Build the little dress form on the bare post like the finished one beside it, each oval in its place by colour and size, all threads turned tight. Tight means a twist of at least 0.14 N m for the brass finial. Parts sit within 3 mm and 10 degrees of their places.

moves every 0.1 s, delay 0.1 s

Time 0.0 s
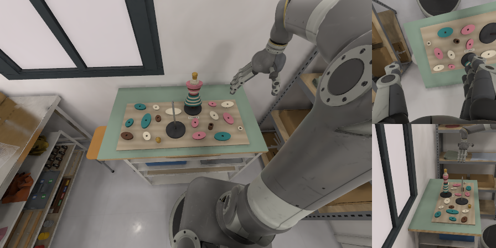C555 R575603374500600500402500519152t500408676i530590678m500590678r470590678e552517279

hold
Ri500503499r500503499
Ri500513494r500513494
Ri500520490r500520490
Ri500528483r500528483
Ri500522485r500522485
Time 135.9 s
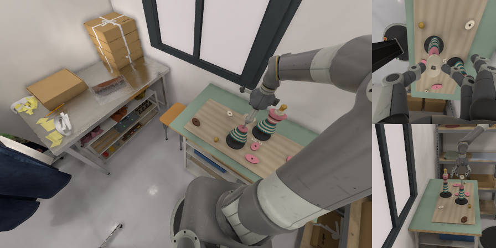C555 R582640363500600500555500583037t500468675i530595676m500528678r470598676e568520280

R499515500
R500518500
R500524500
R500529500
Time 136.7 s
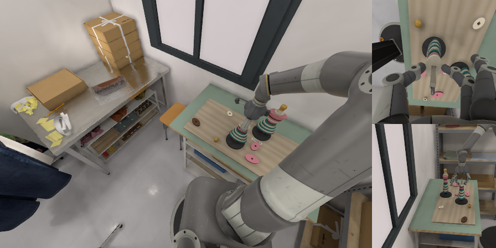C555 R582659363500600499555501583037t500468675i530595676m500528678r470598676e576525288

R500506500
R500504500t500506499m500492498
R500503500t500502500m500497500
R500502500t500499500m500501500
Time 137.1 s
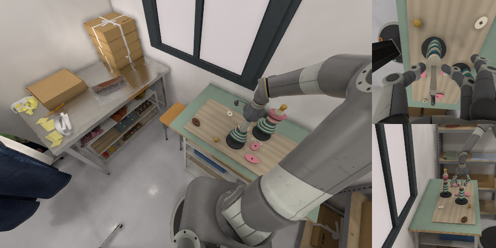C555 R582662363500600500555500583038t500468675i530595676m500528678r470598676e577527290

Rt500498500m500502500
Rt500497500m500503500
Rt500496500m500504500
hold
Ri500514493m500504500r500513492
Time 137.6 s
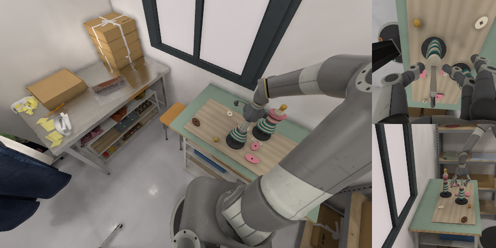C555 R582662363500600500555500583045t500464676i530595676m500532678r470598676e577527290

R500498500i500520489r500519487
R500492500500501500500t500499500i500522486r500520487
R501483498500503500500t500496500i500515489m500504500r500515489
R504471495500508500500i500511492r500509493e489489481
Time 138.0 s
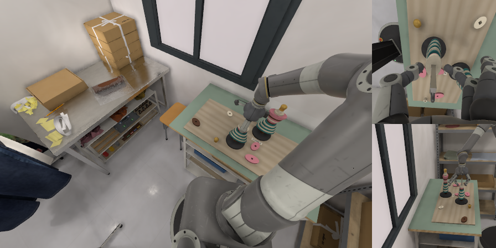C555 R582660363500600500556500583050t500462676i530615664m500536678r470618663e577526289

R509466490500516500500i500507495r500504496
R516470482500528500500r500504496
R521479477500537500500m500501500
R523490475500541500500r500505496
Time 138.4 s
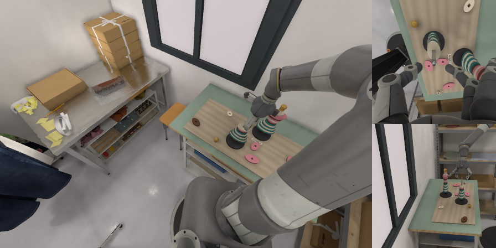C555 R588647357500600500580499560056t500459676i530624658m500539678r470621660e569521280

R525500474500541501500i500502498
R528509474500541501500i500502498r500503497
R531517476499539500500
R534527479499534500500
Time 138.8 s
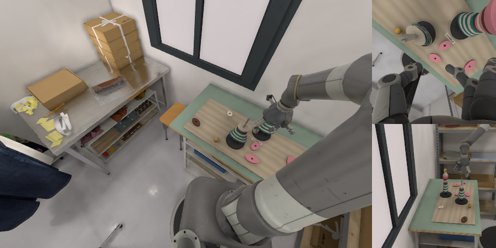C555 R600648346500600501600500500057t500459676i530623659m500539678r470625657e565518275

R535537485500529500500i500503497
R532547491500523499500e538517517
R523550495500522499500
R511545495500530499500
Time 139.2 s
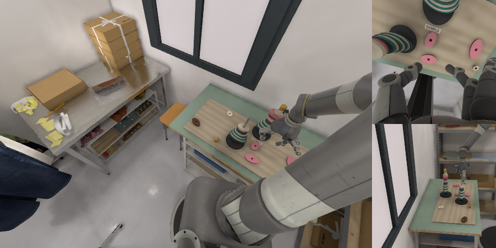C555 R614666340499600500591501458057t500459676i530622659m500539678r470625657e577523280

R501538499500536499500
R495535513500536499500
R494534526500529499500
R495531531500516499500
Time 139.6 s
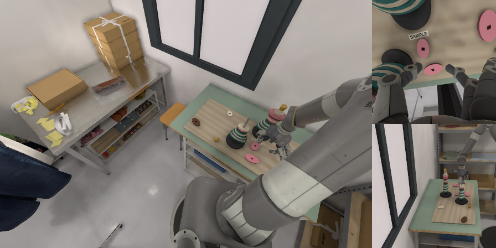C555 R614683343499600500558500418057t500459676i530622659m500539678r470625657e586531293

R496525527500507499500
R498518517
R499512508
R500505502
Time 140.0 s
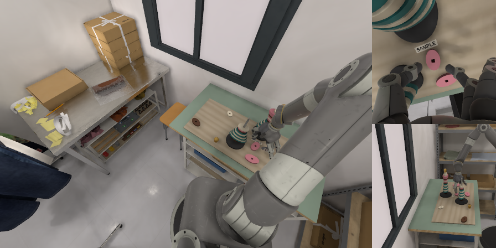C555 R613693352499600499548500412057t500459676i530622659m500539678r470625657e588540306

hold
hold
R500500500
R500503500
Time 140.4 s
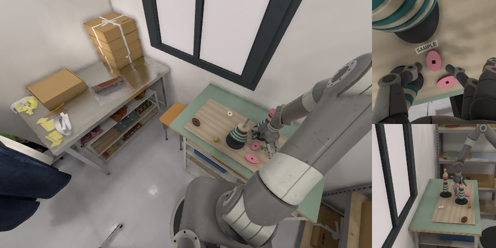C555 R613694353500600500549500413057t500459676i530622659m500539678r470625657e588541307

R500509500e505506504
R500515500e507510507
R501519500e507512510
R500518500t500506500i500502498m500493500e505512510
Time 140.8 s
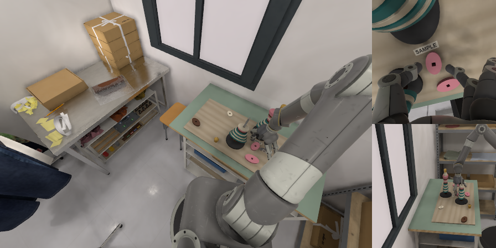C555 R613699353500600500549500413057t500459676i530622659m500539678r470625657e590543308

R499513500t500512500m500488500e503508507
R500507500500500499500t500508500m500493500e502504504
Rt500503499i500502498m500495499r500498502
Rt500506499i500499501m500490498r500493506
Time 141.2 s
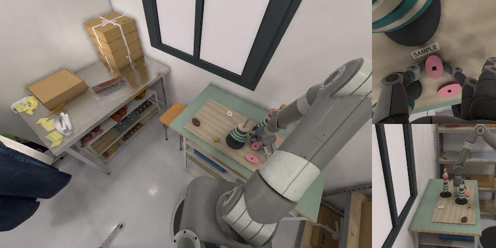C555 R614703353500600500549500413045t500465676i530621660m500534678r470625657e592547312

Rt500508498i500495504m500486497r500493506
Ri500492506r500492506
Ri500492506m500490498r500492506
Ri500492506r500492506
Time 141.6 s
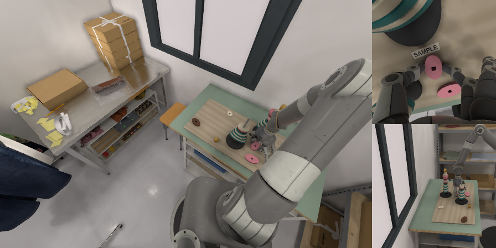C555 R613703353500600500549500413041t500466675i530615665m500530677r470616664e592547311

R500501499i500492505r500492505
R500495498i500494504r500492505
R500485497t500509499i500497502r500492505
R500472494i500496502r500492505
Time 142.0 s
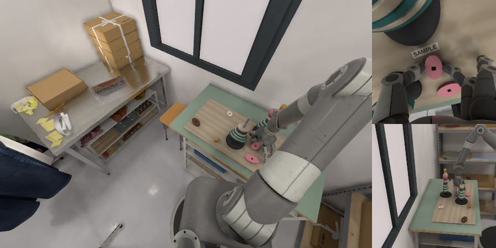C555 R613700352500600500549500413041t500467675i530607671m500530678r470606671e591545309

R499462490500499500500i500497501m500489497r500492504
R499455487500497500500
R499449487500494500500t500507498i500496502r500496502
R497443488499489501500i500494503r500496501
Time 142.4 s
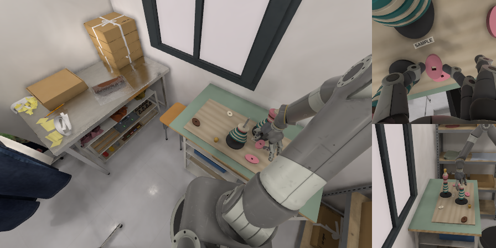C555 R613684348501600500551500414040t500467676i530603672m500531678r470598675e585535301

R496440491499483501500e477474460
R495441500499476501500
R494444508499469501500i500497501
R491448518499465501500
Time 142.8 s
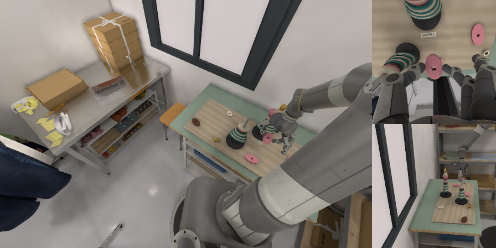C555 R611658346501600500575499434040t500467676i530597675m500530678r470594676e574523284

R487452524499466501500
R481453527500469501500
R473458527500470501500
R466471522500467500500
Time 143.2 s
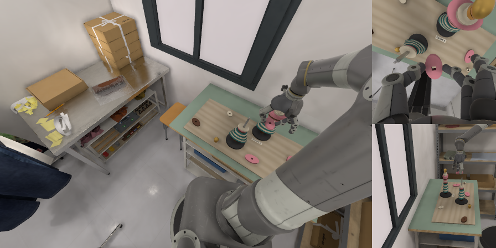C555 R602634357500600500599500484040t500467676i530595676m500530678r470594676e565519278

R463485517500463500500
R466496511499461501500
R472503507499462501500
R478507505500467501500
